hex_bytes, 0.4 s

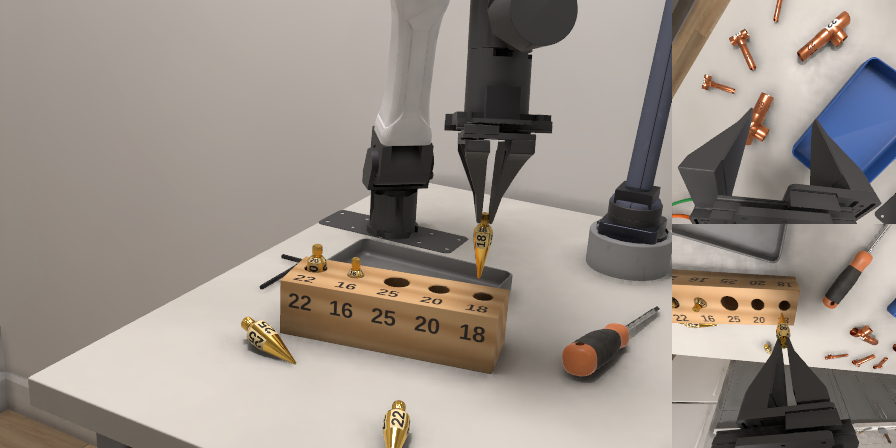R 150 279 809, -2 97 -26, 100 0 -7, 8. L 495 314 570, -44 88 -19, 6 23 97, 75. Camera 1227, 1 34 94, 100 -3 0

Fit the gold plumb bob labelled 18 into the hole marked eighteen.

7E883985C7FD7EB804FFF7FF8007FF800800800000
